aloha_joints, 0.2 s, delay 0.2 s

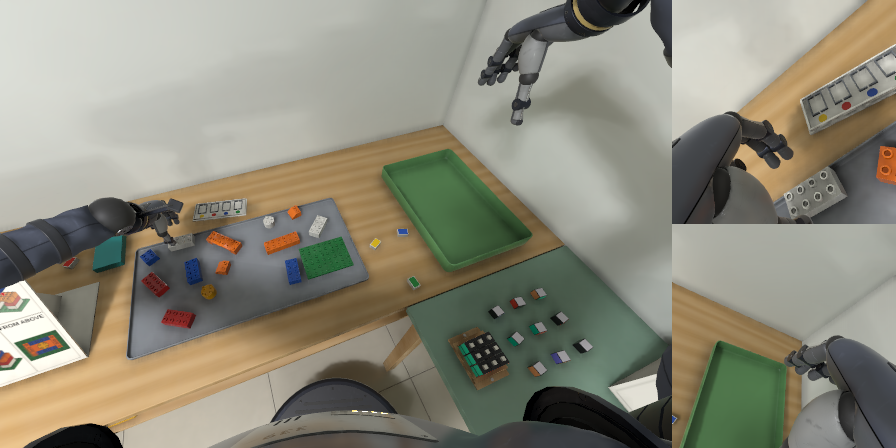R joints 78 57 -43 109 -112 100 -140, 533 -299 433, 0 0 -100, 100 0 0, 96, tips 15 -12 123, 21 106 124, 4 106 125, -13 107 122, -28 104 102. L joints 59 65 -85 93 39 -46 65, 567 402 69, 0 0 -100, -97 -25 0, 53, tips 15 -13 124, 24 -81 125, 6 -81 125, -10 -41 66, -22 -39 60. Torso joints 714. Camera 124 -5 666, 59 -4 -81, -7 -100 0
[1.029, 1.140, -1.477, 1.623, 0.687, -0.796, 1.130, 0.55, 0.015, -0.013, 0.124, 0.024, -0.081, 0.125, 0.006, -0.081, 0.125, -0.010, -0.041, 0.066, -0.022, -0.039, 0.060, 1.366, 0.998, -0.752, 1.906, -1.954, 1.753, -2.452, 1.00, 0.015, -0.012, 0.123, 0.021, 0.106, 0.124, 0.004, 0.106, 0.125, -0.013, 0.107, 0.122, -0.028, 0.104, 0.102, 0.714]

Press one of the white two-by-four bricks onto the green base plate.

[1.019, 1.136, -1.476, 1.617, 0.673, -0.790, 1.141, 0.55, 0.015, -0.013, 0.124, 0.024, -0.080, 0.125, 0.006, -0.081, 0.125, -0.010, -0.041, 0.066, -0.021, -0.039, 0.060, 1.367, 0.998, -0.752, 1.906, -1.954, 1.754, -2.452, 1.00, 0.015, -0.012, 0.123, 0.021, 0.106, 0.124, 0.004, 0.106, 0.125, -0.013, 0.107, 0.122, -0.028, 0.104, 0.102, 0.714]
